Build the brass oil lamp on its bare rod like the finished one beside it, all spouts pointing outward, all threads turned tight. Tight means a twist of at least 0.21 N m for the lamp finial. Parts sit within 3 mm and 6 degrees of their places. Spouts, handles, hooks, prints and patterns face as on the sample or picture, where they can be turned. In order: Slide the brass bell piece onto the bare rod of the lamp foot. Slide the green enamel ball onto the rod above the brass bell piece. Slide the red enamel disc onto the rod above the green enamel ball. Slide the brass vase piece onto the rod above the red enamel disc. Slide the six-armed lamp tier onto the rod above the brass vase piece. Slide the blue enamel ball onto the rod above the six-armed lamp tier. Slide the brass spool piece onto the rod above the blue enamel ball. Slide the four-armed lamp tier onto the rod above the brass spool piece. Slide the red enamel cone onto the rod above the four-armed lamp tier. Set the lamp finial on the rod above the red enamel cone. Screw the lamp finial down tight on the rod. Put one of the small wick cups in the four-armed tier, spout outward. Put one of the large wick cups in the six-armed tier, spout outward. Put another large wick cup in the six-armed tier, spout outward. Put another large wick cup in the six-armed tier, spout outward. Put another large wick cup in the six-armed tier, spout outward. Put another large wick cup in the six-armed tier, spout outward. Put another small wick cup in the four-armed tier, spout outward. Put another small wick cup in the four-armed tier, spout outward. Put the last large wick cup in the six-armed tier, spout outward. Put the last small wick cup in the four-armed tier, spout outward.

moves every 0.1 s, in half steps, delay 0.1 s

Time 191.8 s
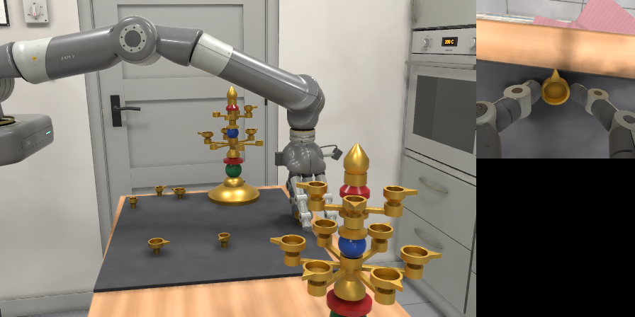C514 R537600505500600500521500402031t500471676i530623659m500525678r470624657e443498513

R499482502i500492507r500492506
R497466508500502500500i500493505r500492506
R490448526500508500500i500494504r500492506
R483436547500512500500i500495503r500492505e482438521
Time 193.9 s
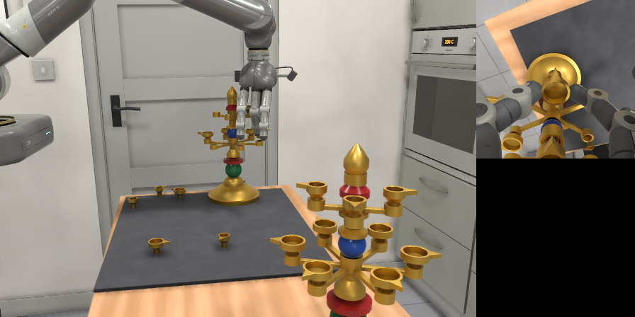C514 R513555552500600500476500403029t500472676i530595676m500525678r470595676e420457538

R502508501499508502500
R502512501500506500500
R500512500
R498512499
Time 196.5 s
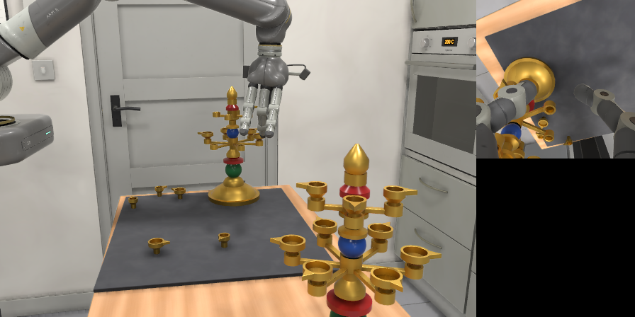C514 R514553528495600502477500403044t500465676i530620661m500532678r470622659e421456526

R436528419502496507500
R438536420502496507500i500503497
R442544421500496506500e490486462
R446554427499496508500i500503497
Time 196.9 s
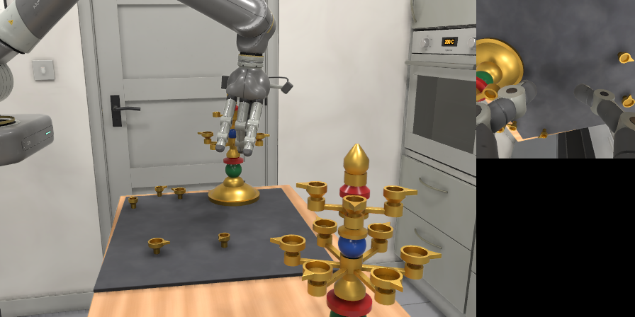C514 R499560510490599503480501402044t500465676i530619662m500532678r470622659e417450518

R449560430501494509500i500503497
R446560431501492509500i500503497
R440556431501492509500i500503497
R434548431500490506500i500504496
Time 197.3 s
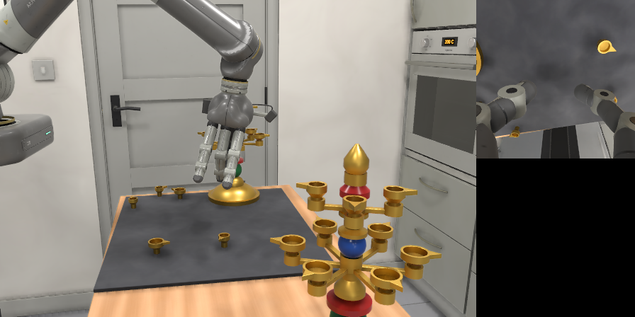C514 R487573494484599503485500401044t500465676i530616664m500532678r470622659e418451511

R431542432500488506500
R428538435500488506500i500506495
R426538435500488506500
R427540437500486506500
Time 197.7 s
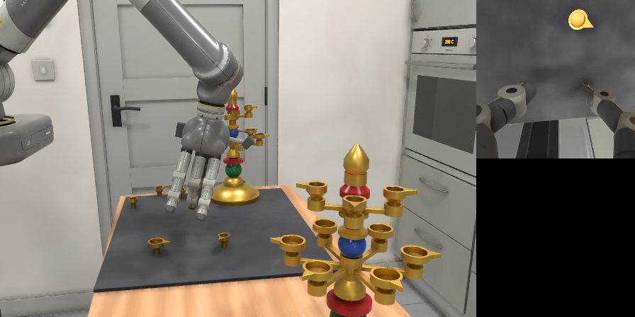C514 R471582479479598502494500400044t500465676i530616664m500533678r470622659e416450504

R433542446500484506500i500505496
R450538462498486506500i500505496
R471532481499490504500i500505496
R488518493499494502500i500504496
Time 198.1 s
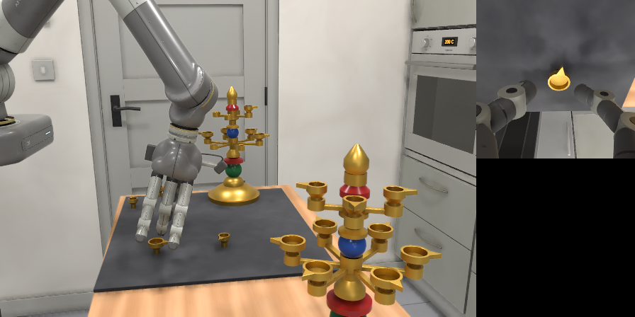C514 R458591469475597499505500400044t500465676i530621660m500533678r470622659e417451500

R494506498
hold
hold
R496514501
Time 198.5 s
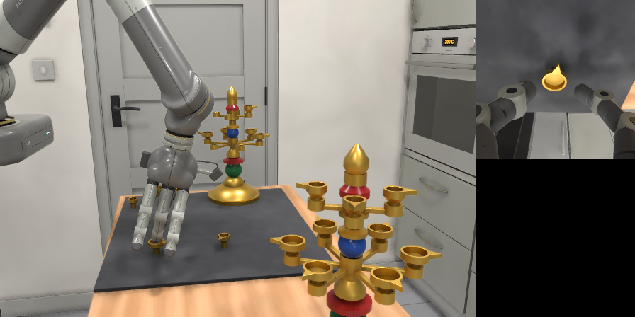C514 R457593468474597499507500400044t500465676i530624657m500533678r470622659e417451500

R492530499t500504500m500495500r500502498
R492534499t500505500
R494528500t500505500m500495500
R494516500t500505500m500495500
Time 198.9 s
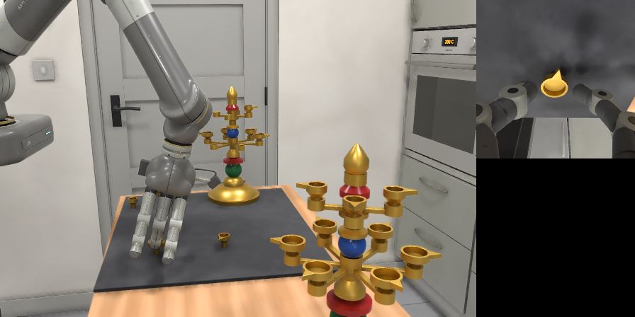C514 R456598468474597499507500400037t500469676i530624657m500529678r470622660e420455499

Rt500505500m500495500
Rt500505500m500495500
Rt500501500m500497499
R502498501t500503498i500497503m500492497r500501499
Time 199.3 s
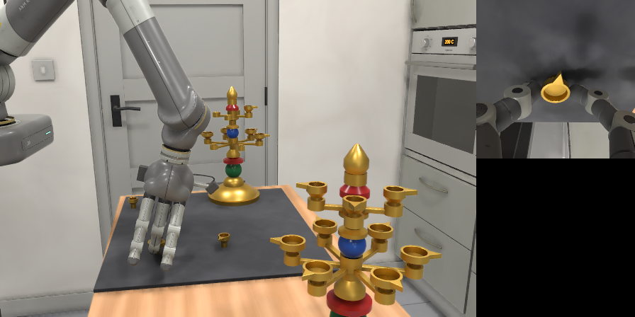C514 R455600468474597499507500400030t500472676i530624657m500526679r470622660e420455499

R505484504500504500500t500506498i500493506m500488496r500497503
R512468509500510500500t500508497i500493506m500488496r500493506
R524452528500518500500i500492506r500491507
R537446550499526502500t500508498i500492506r500492506
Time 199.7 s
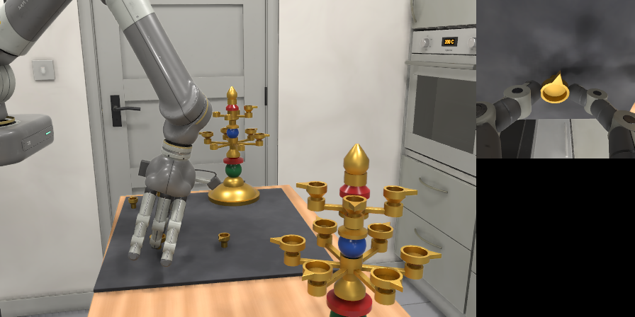C514 R456596469474597499503500400029t500472676i530619662m500524678r470618663e419453500

R544444565499532502500i500492506r500494504
R545448574500534500500i500492505r500496503e492488529
R544450578500534500500i500492505r500496503e490488526
R544450578500534500500i500492505r500496502
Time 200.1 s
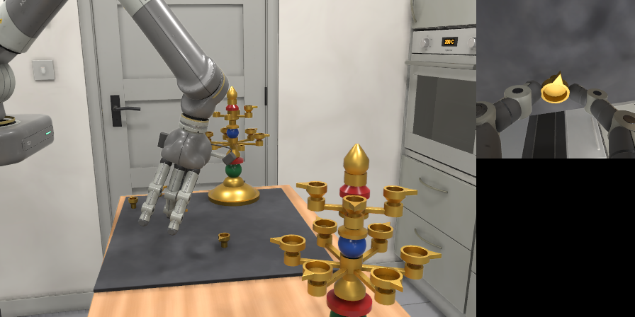C514 R467583485475597506477500403029t500472676i530608669m500524678r470610669e416449508

R545450576502536501500i500492505r500499501
R545448576502538501500i500493503r500499500
R545446574500538500500i500496502r500497501
R547446575500538500500i500497501r500497501
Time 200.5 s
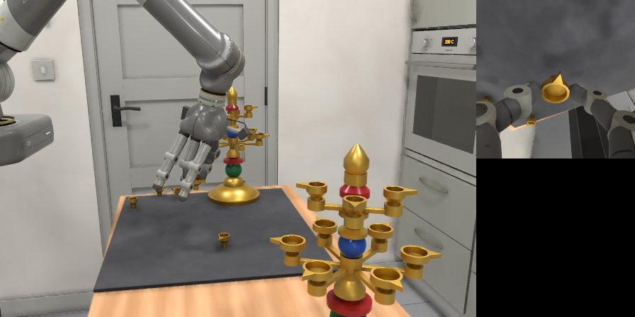C514 R477571502477597512450499413029t500472676i530599675m500524678r470606671e414447515

R550448574503538499500i500496501r500495503
R552452572503536499500i500497501r500494503
R555454571500536500500
R557460572500536500500
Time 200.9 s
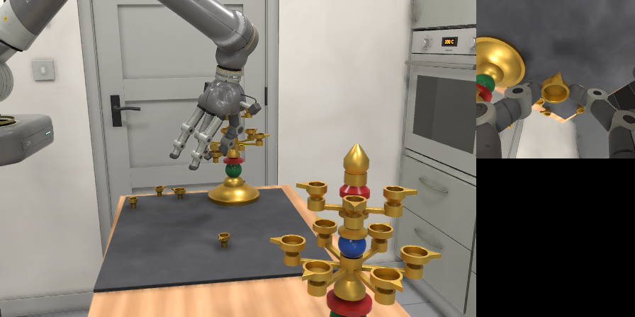C514 R488560519482597519427500431029t500472676i530595676m500524678r470599674e415448522

R555470576500534500500i500499500r500497501
R548480573503534499500
R531496556501528498500
R512506536501520498500
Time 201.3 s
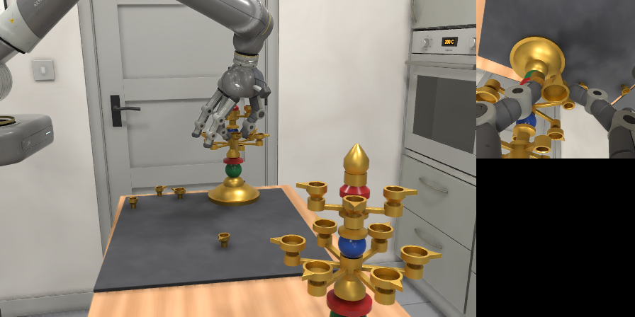C514 R499554533487597522413499450029t500472676i530594676m500524678r470596676e417451527

R502506518
hold
hold
hold
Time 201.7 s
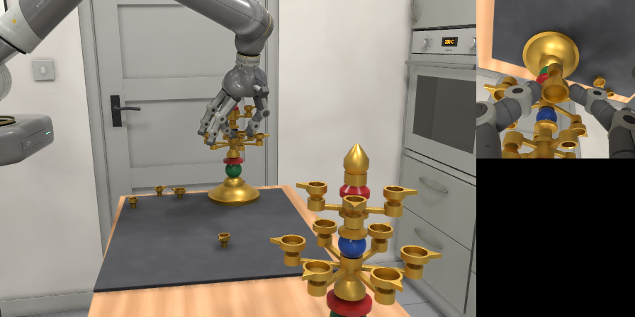C514 R501555538489597523409500458029t500472676i530594676m500524678r470595676e417451529

R500506500
R500512500
R500514500
R500512500
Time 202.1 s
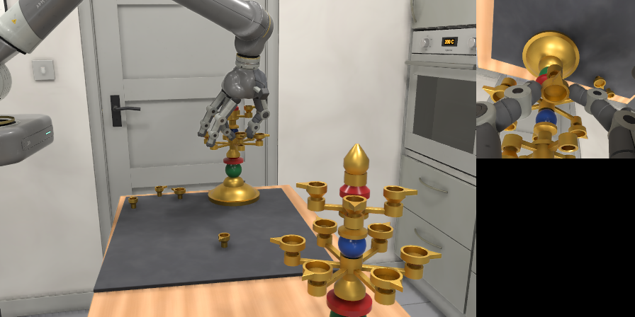C514 R501557538489597524409500458029t500472676i530594676m500524678r470595676e417452529

R500510500
R500508500
R500506500
hold
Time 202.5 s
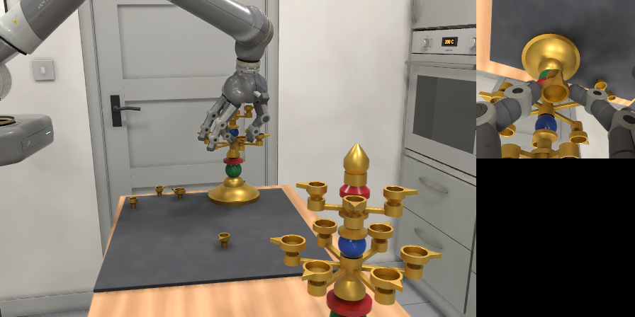C514 R501559538489597524409500458029t500472676i530594676m500524678r470595676e418453529

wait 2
R500500500t500504499m500494498
Rt500499500m500499500
Rt500498500m500501500
R500500500t500497500m500503500
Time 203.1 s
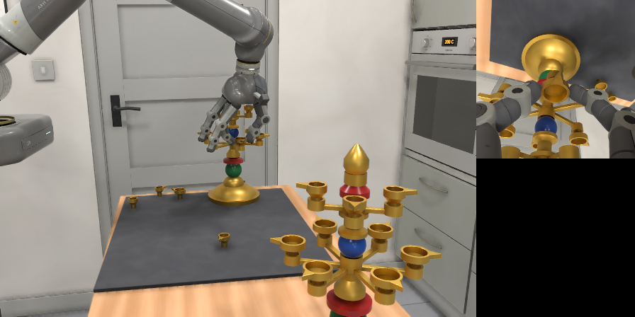C514 R501559538489597524409500458031t500471676i530594676m500525678r470595676e418453530

Rt500496500m500504500
Rt500496500i500509496m500505500r500508496
R500498500i500519490m500504500r500517491
R501484498500498500500r500517490
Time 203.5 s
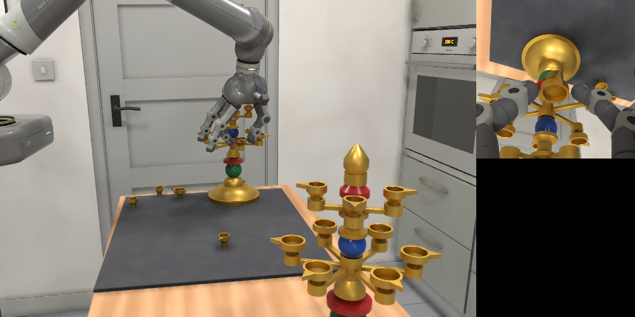C514 R501559538489597524409500458040t500467676i530603672m500530678r470603672e418453530

R501468492500496500500t500502500i500522485m500498500r500521485
R494462464500488500500t500504499i500514490m500493498r500514489
R483464436498476499500t500502500i500510492m500498500r500510492
R455468441498468499500t500505499i500502498m500494498r500502498
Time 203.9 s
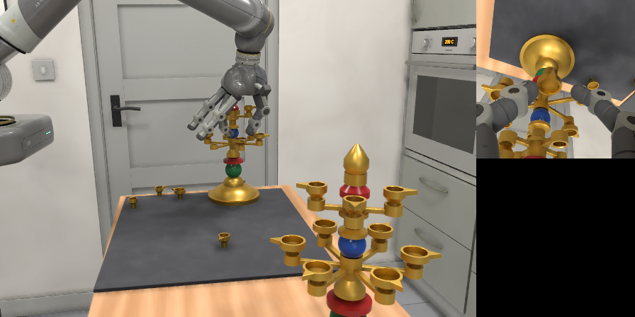C514 R500553533488597522412500452035t500469676i530623659m500527677r470622659e417451528

R423474466498466499500t500501500i500501499m500502501r500502498
R403480490496466499500r500501499
R399486508496468499500
R401494519496468499500
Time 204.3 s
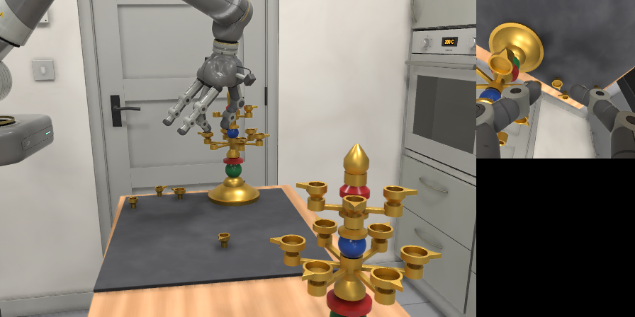C514 R480547527485597517430501429035t500470675i530624657m500528678r470625657e402438524

R402498528496468501500
R412508542496462499500
R424522555496456499500
R450536567497450497500
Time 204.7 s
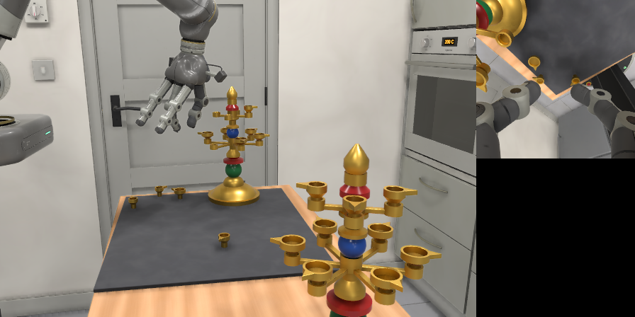C514 R461549535483598509453500412035t500470675i530624657m500528678r470625657e388431525

R473544575498444495500
R472548577497442497500
R462548574499444497500
R456554563501446496500
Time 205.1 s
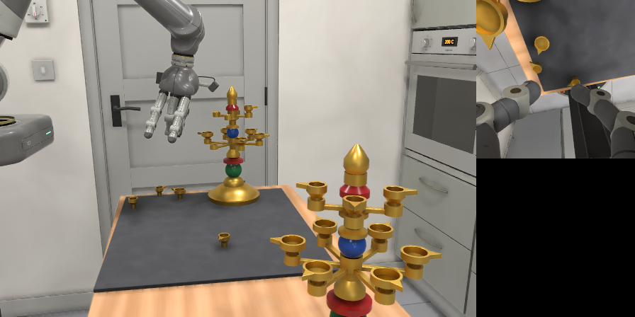C514 R454560552484599500495499400035t500470675i530624657m500528678r470625657e388432531

R453564553501450496500
R460576541501456496500
R466586530501462496500
R473588516501468498500
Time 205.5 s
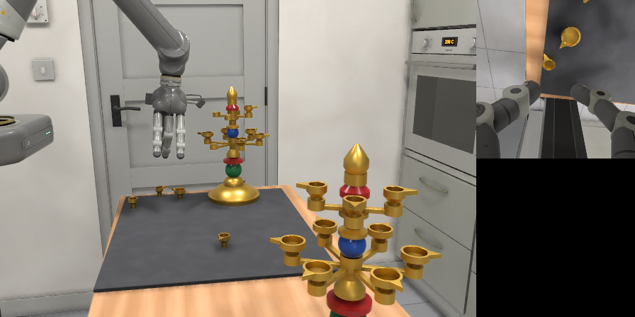C514 R446574561487599496527500404035t500470675i530624657m500528678r470625657e390434536

R478586507501474498500e543530518
R487568502503484499500e536526511
R492544497503492499500e523518508
R496520499501496498500e511508504
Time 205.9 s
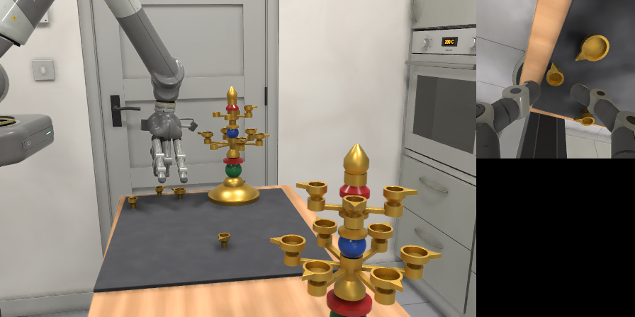C514 R441592562488599495543500410035t500470675i530624657m500528678r470625657e400441541

R498506499
hold
hold
R499514497
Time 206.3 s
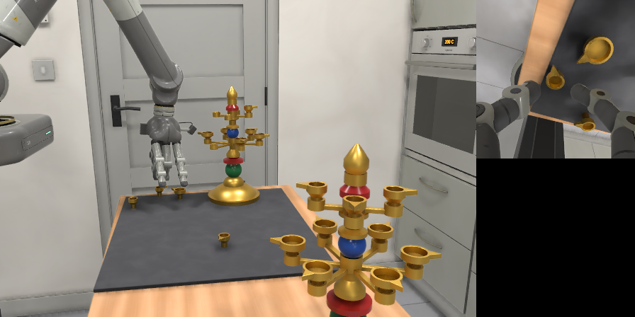C514 R441592562489599494544500410035t500470675i530624657m500528678r470625657e400441541

R497530497500498500500t500503501m500496500
R497536497t500504501m500495500
R497530497t500504500m500495500
R496516499t500505500m500495500
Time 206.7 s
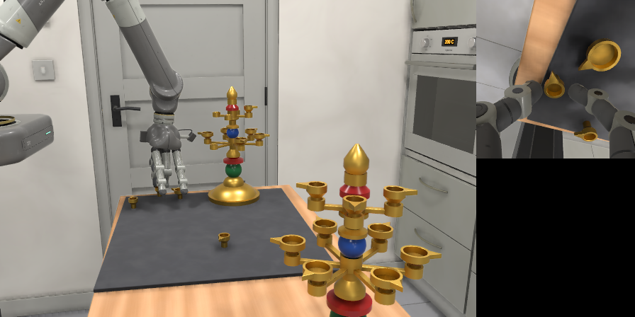C514 R441599561489599494545500411028t500473676i530624657m500524678r470625657e405445543

Rt500506500m500495500
Rm500495500
Rt500501499m500498499
R500498500t500503498i500498502m500493497r500497503
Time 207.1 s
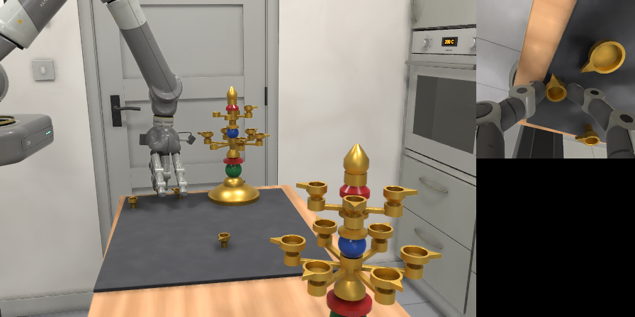C514 R440600561489599494545500411022t500476676i530624657m500522679r470625657e405445543

R504484501t500506497i500494505m500489495r500493506
R504466508500502500500t500508498i500493506m500488496r500493506
R506446525500504500500i500492506r500492506
R508434548500506500500t500507498i500492506r500492506
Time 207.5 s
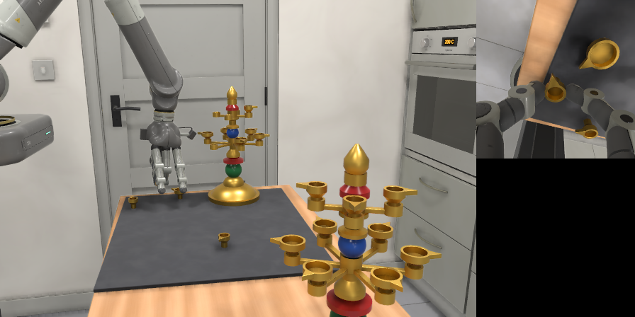C514 R441593564489599495543500410020t500477676i530617663m500520678r470617663e401442542

R509434567500506500500i500492506r500492506
R510440578i500492505r500492505
R511444585i500492505r500492505
R513446586500498500500i500492505r500492505
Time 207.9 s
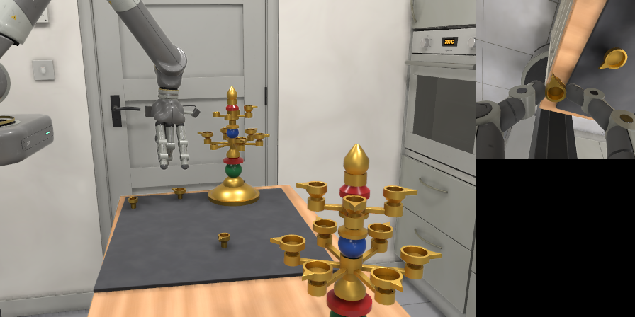C514 R443579581489599495541500409020t500477676i530607670m500520678r470607670e394439546

R518446583500492500500i500492504r500492505
R524444579500488500500
R532436569502480501500
R540428555502470501500i500495502r500498501
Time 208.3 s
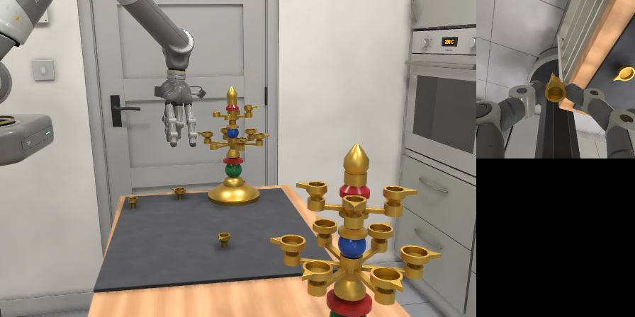C514 R449566598490599494549500413020t500477676i530599674m500520678r470600675e394441550

R550424533500462500500
R558424511500458500500
R565428490500458500500
R568434472500458500500
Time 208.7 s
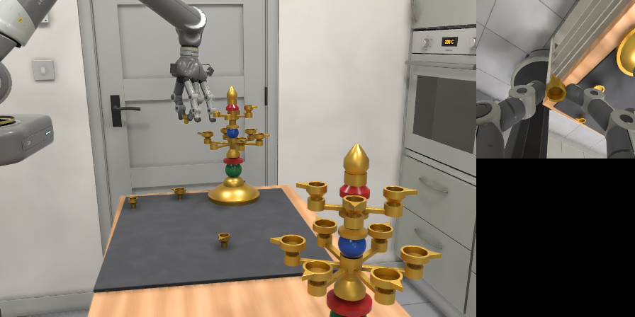C514 R461549601492599491573499432020t500477676i530595676m500520678r470599675e396442550

R571442458499462502500
R572448450500468500500
R572458443500474500500
R570462436500478500500
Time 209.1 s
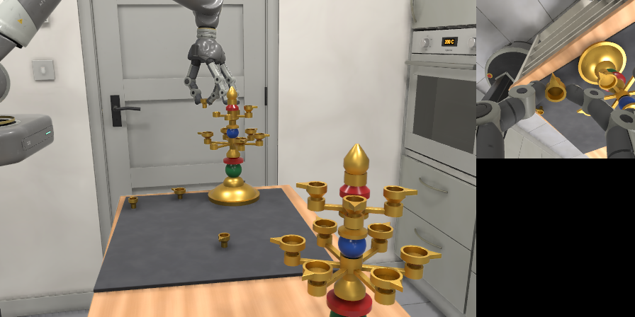C514 R477537591495599489588500453020t500477676i530595676m500520678r470599675e401443545

R572472432500484500500
R570478430500488500500
R566490430500490500500
R558502436500494500500
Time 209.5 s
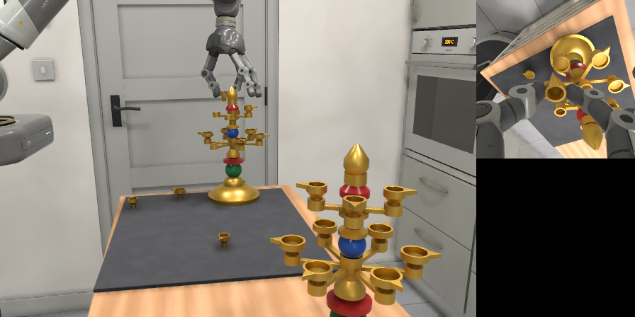C514 R492533576495599489593500463020t500477676i530595676m500520678r470599675e408447540

R539514452
R519522471498498499500
R505514487
hold
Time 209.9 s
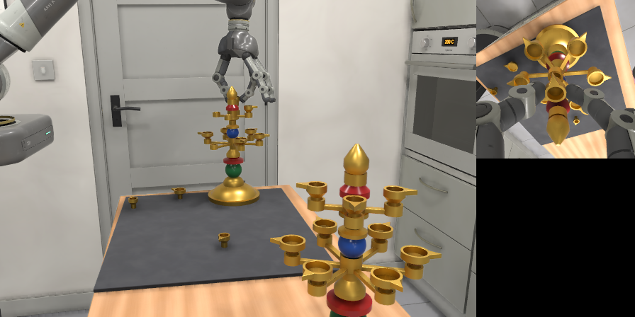C514 R498536568495599488593501464020t500477676i530595676m500520678r470599675e412449538

hold
hold
R501504503501504498500
R501508503501506498500
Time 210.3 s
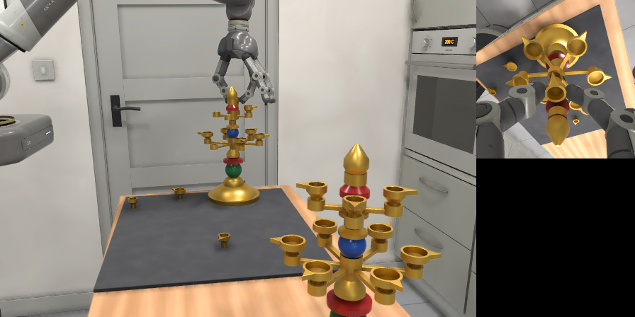C514 R498536568496599489593500463020t500477676i530595676m500520678r470599675e412449538

R500510500500506500500
R498512499
R498512499
R498512499
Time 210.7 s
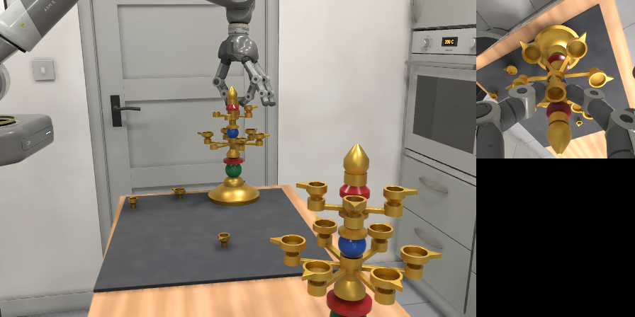C514 R498539568495599489592500461020t500477676i530595676m500520678r470599675e412450539

hold
hold
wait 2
R500500500
Rt500504499m500494499
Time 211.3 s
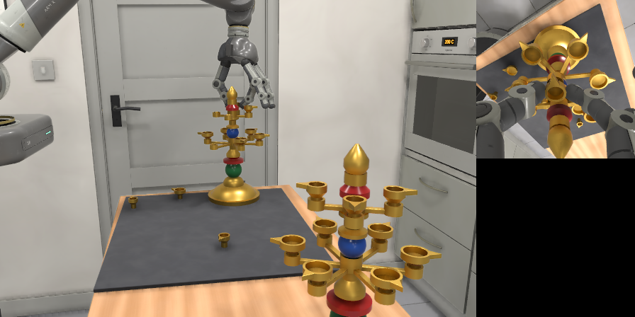C514 R498540568495599489592500461020t500477676i530595676m500520678r470599675e412450539

R500502500t500499500m500499500
Rt500498500m500501500
Rt500497500m500502499
Rt500496500m500504500
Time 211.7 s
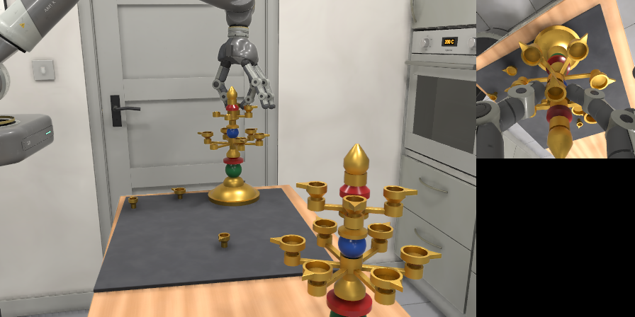C514 R498540568495599489592500461024t500475676i530595676m500522678r470599675e412450539

Rt500495500i500508496m500505500r500507496
Ri500516491r500515491
R500490500t500498500i500517490r500516490
R499472502i500516490r500514490
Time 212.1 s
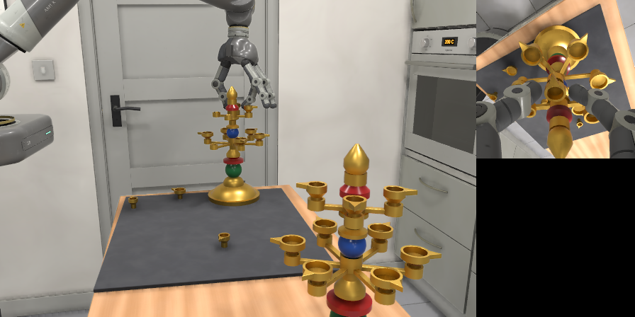C514 R498540568495599489592500461033t500470676i530606670m500527678r470609669e412450539

R484460513497494501500t500499500i500512491m500502500r500511491
R455464537495486502500i500510492r500509493
R430478557493484502500i500507494r500506495
R413494562493486502500
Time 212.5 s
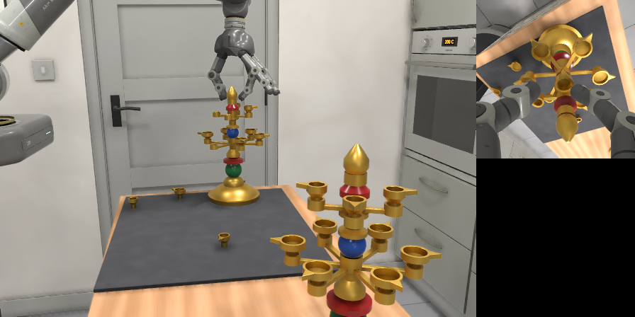C514 R492532574496599486594500467036t500470676i530621660m500528678r470623659e406445541

R408506558495488502500
R407514551495490502500i500501499
R404520546494492504500
R404528542492494504500
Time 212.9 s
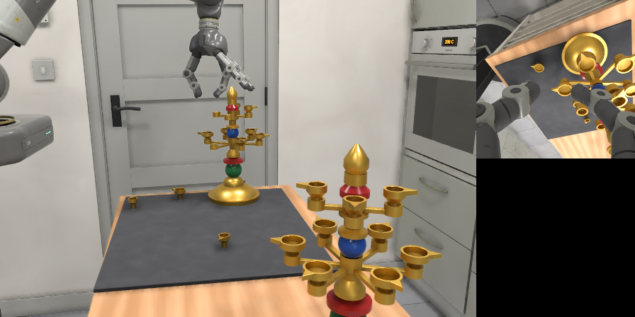C514 R474534585496598482597499475036t500470676i530624657m500529678r470625657e398440543

R404536531493498502500i500501500
R405544514493502502500
R410552495494504504500e478486496
R422560476494504504500e484488490
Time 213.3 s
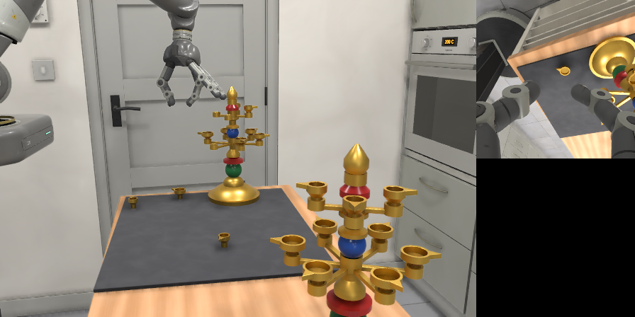C514 R450543591495597476597499476036t500469676i530625656m500529678r470625657e388436545

R435566455493506502500
R445566440493506502500
R456564429495502502500
R467564420495500502500
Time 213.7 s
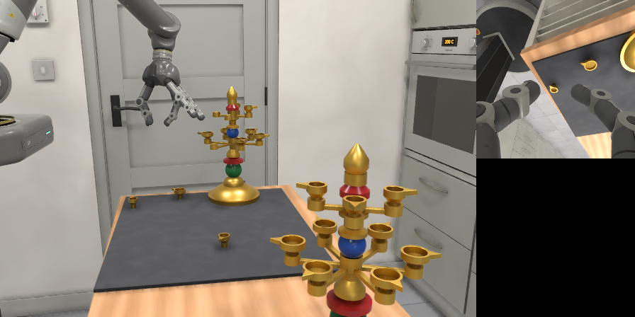C514 R436558580492595471596499473036t500469676i530625657m500529678r470625657e385433543

R475562416495498502500
R480562416495498502500
R483564417495496502500
R485566418495494502500
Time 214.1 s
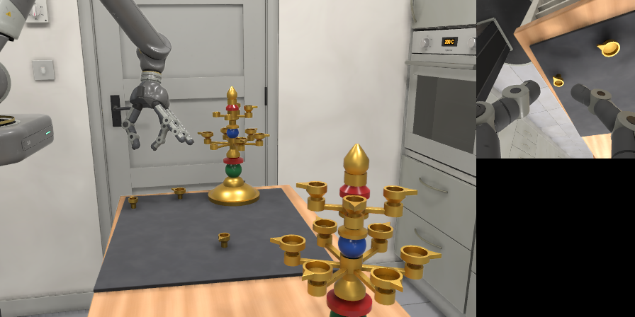C514 R430572562491594467597500474036t500469676i530625657m500529678r470625657e388434541

R488568421494494500500
R490570428494494500500
R493564444496494501500
R494550464498494499500
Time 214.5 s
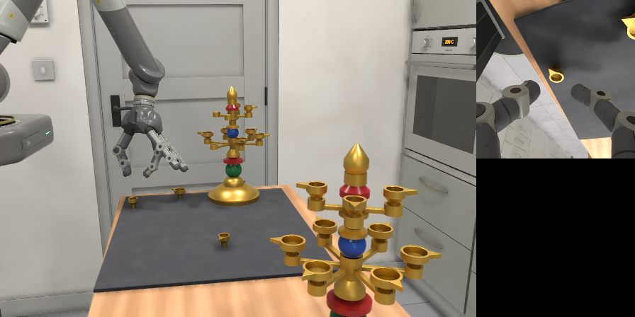C514 R428587545491592463598500478036t500469676i530625657m500529678r470625657e395438543

R497530480498496499500
R498512493
hold
hold
